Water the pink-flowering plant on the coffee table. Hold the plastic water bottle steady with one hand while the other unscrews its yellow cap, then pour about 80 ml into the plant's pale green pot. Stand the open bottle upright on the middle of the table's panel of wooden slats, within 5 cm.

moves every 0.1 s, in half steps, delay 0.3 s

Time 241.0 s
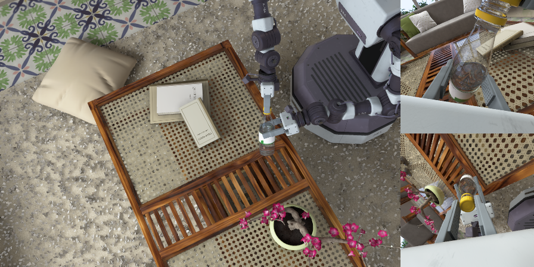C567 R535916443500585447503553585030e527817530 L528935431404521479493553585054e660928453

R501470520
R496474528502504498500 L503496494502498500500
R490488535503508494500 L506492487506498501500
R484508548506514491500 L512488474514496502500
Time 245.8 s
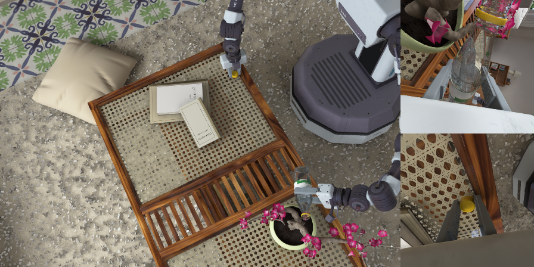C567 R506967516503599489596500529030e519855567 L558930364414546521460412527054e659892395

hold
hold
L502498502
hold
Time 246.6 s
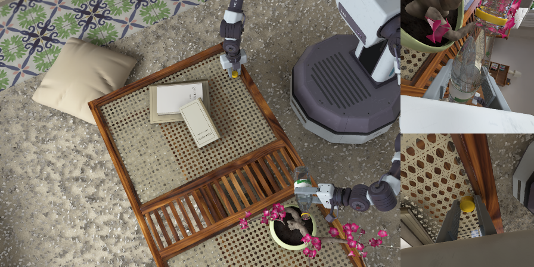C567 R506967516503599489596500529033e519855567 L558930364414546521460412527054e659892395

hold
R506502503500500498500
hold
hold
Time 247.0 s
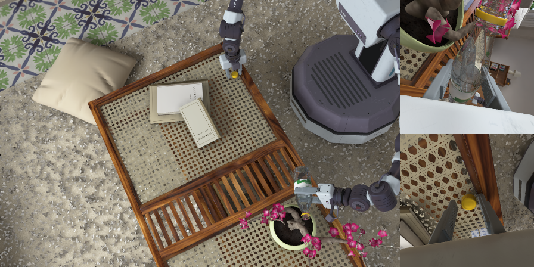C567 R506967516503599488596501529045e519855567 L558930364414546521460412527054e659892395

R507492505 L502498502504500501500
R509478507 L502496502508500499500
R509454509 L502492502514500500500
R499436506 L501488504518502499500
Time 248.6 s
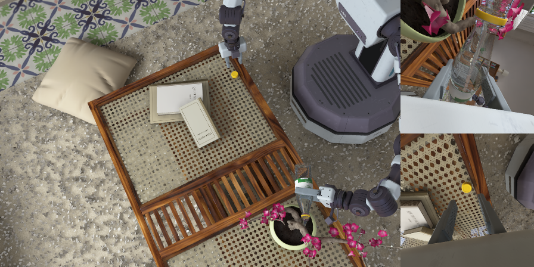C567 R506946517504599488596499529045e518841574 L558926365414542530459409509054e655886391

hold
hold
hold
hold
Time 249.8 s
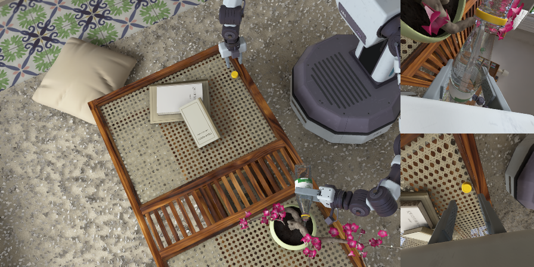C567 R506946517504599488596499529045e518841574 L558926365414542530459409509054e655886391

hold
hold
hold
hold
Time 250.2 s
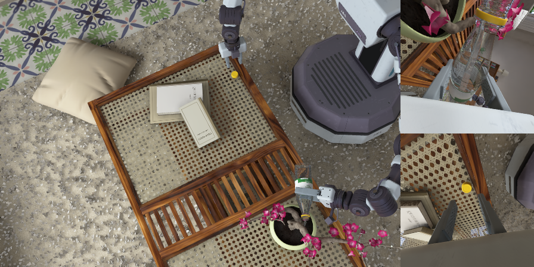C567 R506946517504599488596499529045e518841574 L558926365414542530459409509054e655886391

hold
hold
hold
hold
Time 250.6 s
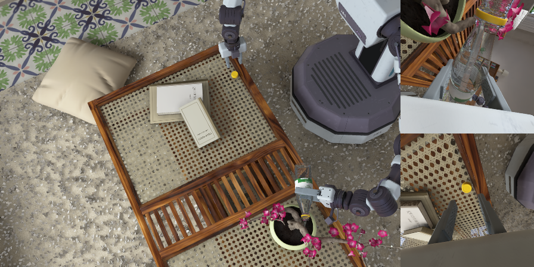C567 R506946517504599488596499529045e518841574 L558926365414542530459409509054e655886391

hold
hold
hold
hold
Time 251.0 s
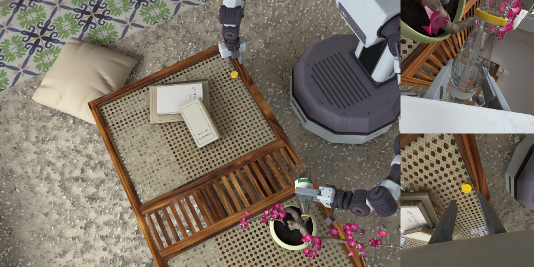C567 R506946517504599488596499529045e518841574 L558926365414542530459409509054e655886391

hold
hold
hold
hold
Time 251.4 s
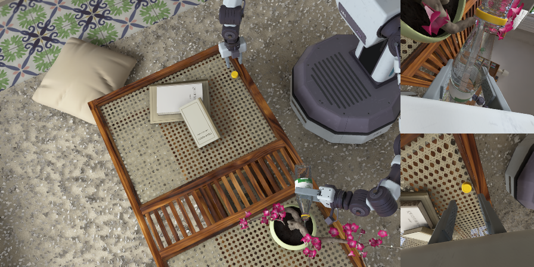C567 R506946517504599488596499529045e518841574 L558926365414542530459409509054e655886391

hold
hold
hold
hold
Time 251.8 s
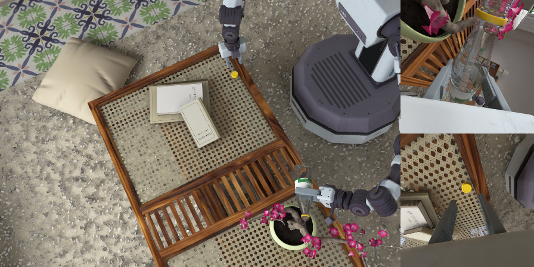C567 R506946517504599488596499529045e518841574 L558926365414542530459409509054e655886391

hold
hold
hold
hold
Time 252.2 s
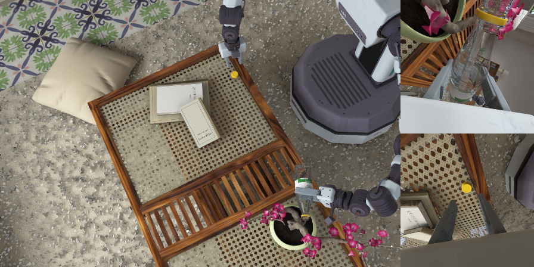C567 R506946517504599488596499529045e518841574 L558926365414542530459409509054e655886391

hold
hold
hold
hold
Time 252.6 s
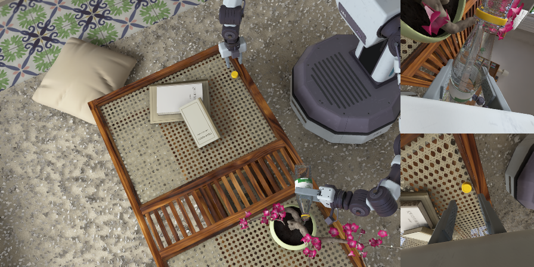C567 R506946517504599488596499529045e518841574 L558926365414542530459409509054e655886391

L500504500496500501500
L500508500490500500500
L500516498480500501500
L501518496469500503500
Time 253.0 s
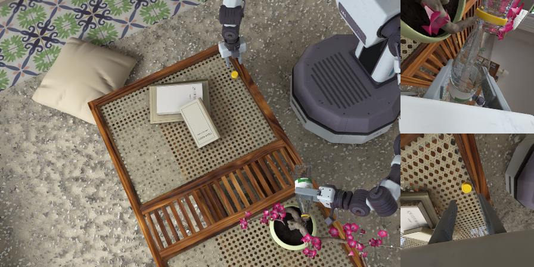C567 R506946517504599488596499529045e518841574 L558926365414542530459409510054e655886391

L501520494463500504500
L501516492461500504500
L501512494461500504500
L501510496461500504500
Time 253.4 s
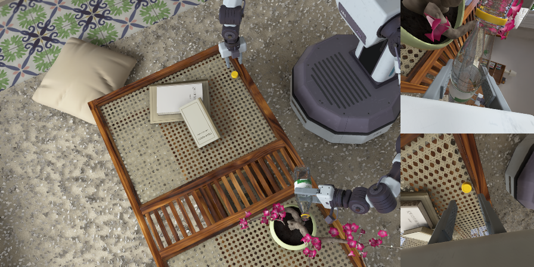C567 R506946517504599488596499529045e518841574 L558930364414546522460412526054e660890393

L500506502463500504500
L501502506463500504500
L502500510461498504500
L502498512461498504500
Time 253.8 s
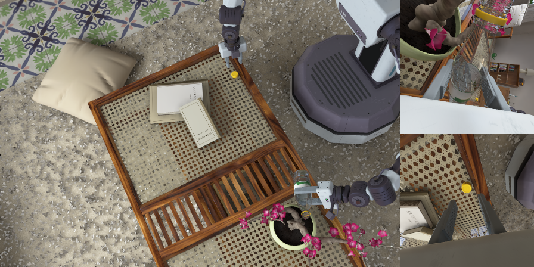C567 R506946517504599488596499529045e518841574 L558932363413548508462423551054e666893397

L501498518461500504500
L501498520463500504500
L495498521463500502500
L483496520465500503500
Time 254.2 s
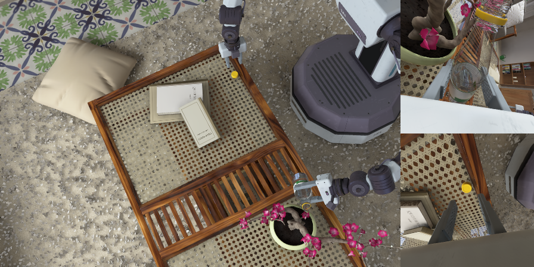C567 R506946517504599488596499529045e518841574 L558932365412547496463436568054e673897402

L457496516467498503500
L431498511471496502500
L405498509474496500500
L392498505476496500500
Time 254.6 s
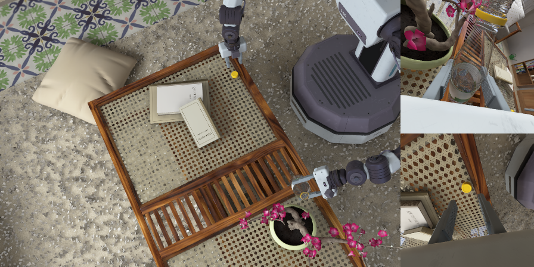C567 R506946517504599488596499529045e518841574 L554932368411543484464454581054e674902407

L386498506478494501500
L384496506478494501500
R502500502 L384496506478494501500
L384496504478494501500
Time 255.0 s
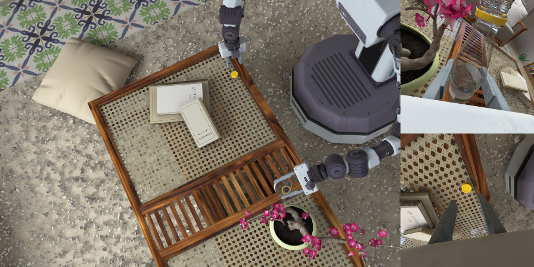C567 R506946517504599488596499529045e518841574 L534932369412539474461469587054e657909410

L384498504478494501500
L384498502476494500500
L384498502478494501500
L388498503478494501500
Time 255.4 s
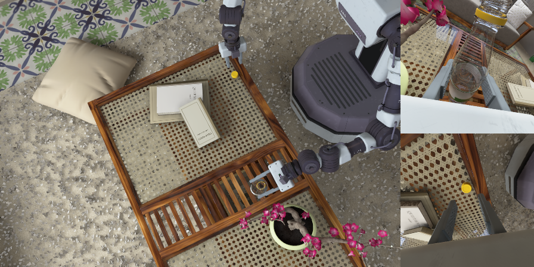C567 R506946518504599488596499529045e518841574 L512931370413534465457483589054e635911415

L402500503482494501500
L423506502484496501500
L453514501
L478520501496498501500
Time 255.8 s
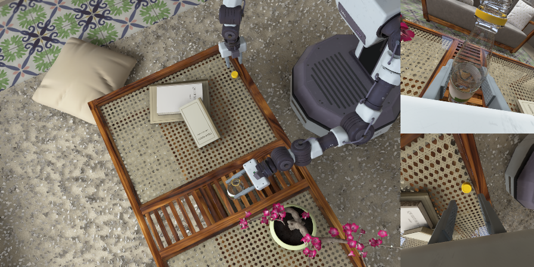C567 R506946518504599488596499529045e518841574 L490932370414528457454496589054e612906421

L494524501
L498524502
L500518500
L500512500
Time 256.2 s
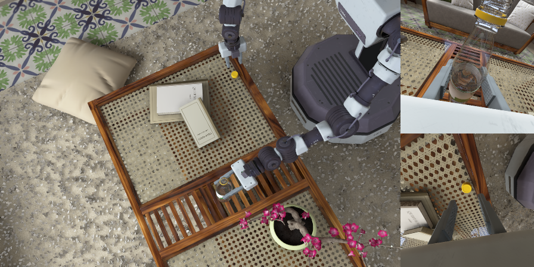C567 R506946518504599488596499529045e518841574 L484935370415526454453500588054e602903425

hold
L502502500
hold
hold
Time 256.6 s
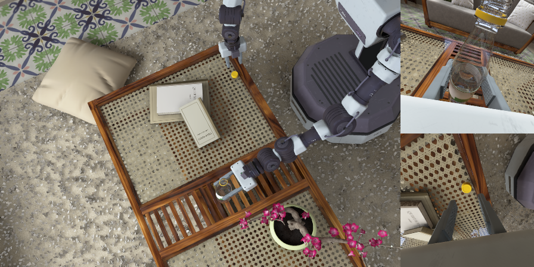C567 R506946518504599488596499529045e518841574 L483938370415526454453500588054e601902426

hold
hold
L500500498
hold
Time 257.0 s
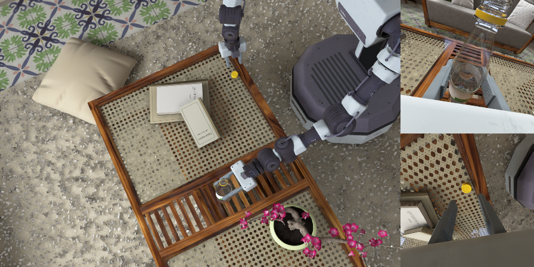C567 R506946518504599488596499529045e518841574 L484938370415526454453500588054e601902426

L502500498
hold
hold
hold
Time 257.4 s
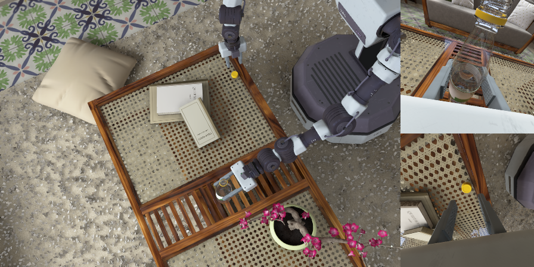C567 R506946518504599488596499529045e518841574 L484938369415526454453500588054e601902426

L500500500498500500528
hold
hold
hold
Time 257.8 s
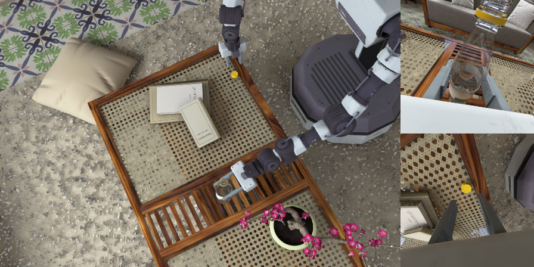C567 R506946518504599488596499529045e518841574 L484938369415526454453500588055e601902426

hold
hold
L504502501500500500522
L511500506
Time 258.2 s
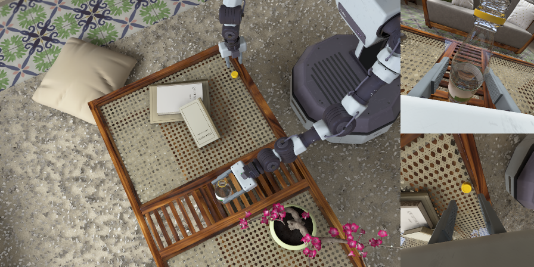C567 R506946518504599488596499529045e518841574 L484938369415525454453500588082e601902426

L524498512
L541494521
L556492527
L566484533e587540489
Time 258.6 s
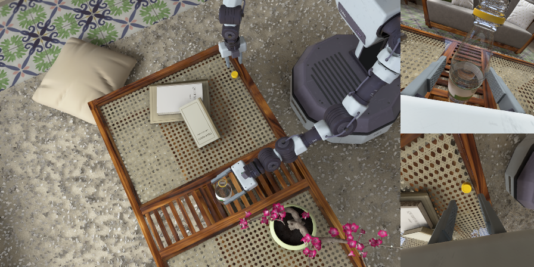C567 R506946518504599488596499529045e518841574 L485938371415526454453500588097e604904426

L569478537
L569470539
L565468535
L549472526
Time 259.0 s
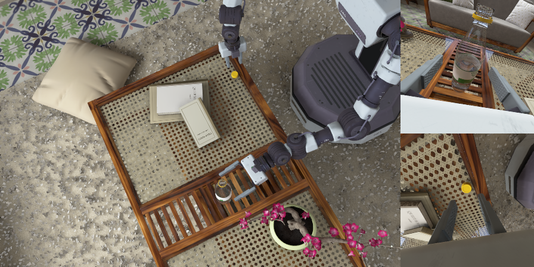C567 R506946518504599488596499529045e518841574 L497935377415526454453500588104e620912424

L534482517
L515492508
hold
hold
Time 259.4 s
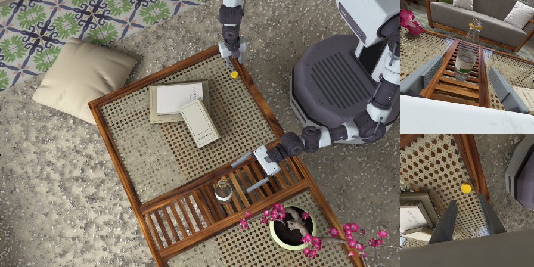C567 R506946518504599488596499529045e518841574 L507929382415526454453500588104e632916424

hold
hold
hold
hold
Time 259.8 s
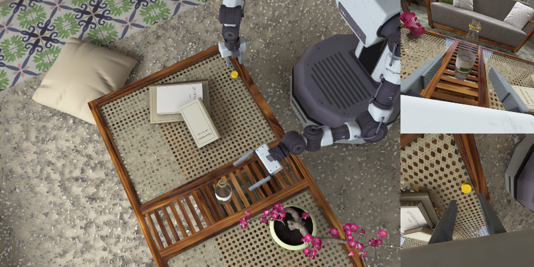C567 R506946518504599488596499529045e518841574 L508929382415526454453500588104e633916424

hold
hold
hold
hold
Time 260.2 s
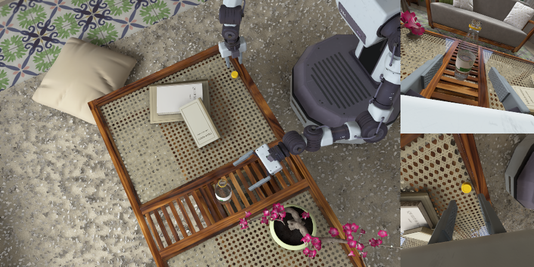C567 R506946518504599488596499529045e518841574 L508929382415526454453500588104e633916424

hold
hold
hold
hold
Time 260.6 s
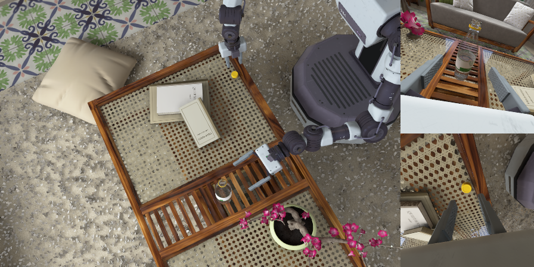C567 R506946518504599488596499529045e518841574 L508929382415526454453500588104e633916424

hold
hold
hold
hold
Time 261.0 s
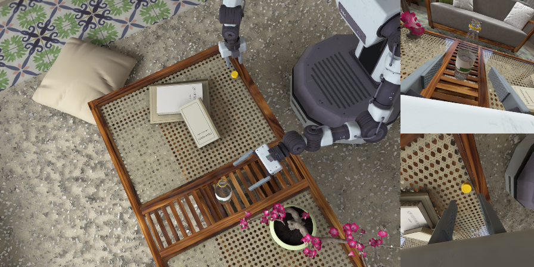C567 R506946518504599488596499529045e518841574 L508929382415526454453500588104e633916424

done
